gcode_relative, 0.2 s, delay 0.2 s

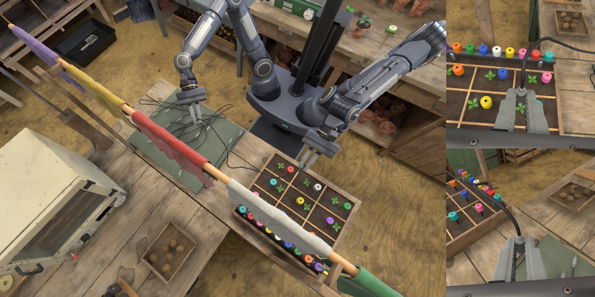R 532 -206 295, 56 67 -49, 76 -64 0, 11. L 456 222 292, 78 -1 -63, -1 -100 0, 11. Base. Camera 784 154 1018, -27 -26 -92, -59 80 -5

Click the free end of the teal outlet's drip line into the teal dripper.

T1 G91 G1 X0.0 Y0.6 Z0.1 A0.0 B0.0 C0.0 S0.0
T2 G91 G1 X0.0 Y0.6 Z-0.1 A0.0 B0.0 C0.0 S0.3
